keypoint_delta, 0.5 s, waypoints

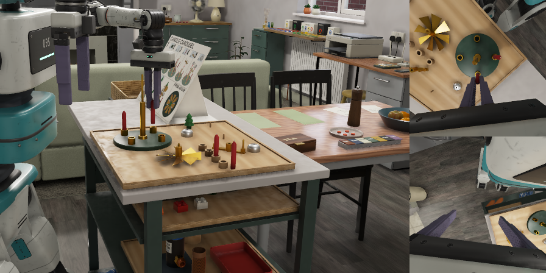R -268 234 1068, 0 100 0, 4 0 100, 128. L -152 377 1566, 1 100 -2, -96 1 28, 12. Camera 1357, 1 29 96, 100 -3 0

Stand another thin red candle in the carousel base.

R500500500 L500512499511499499489500505
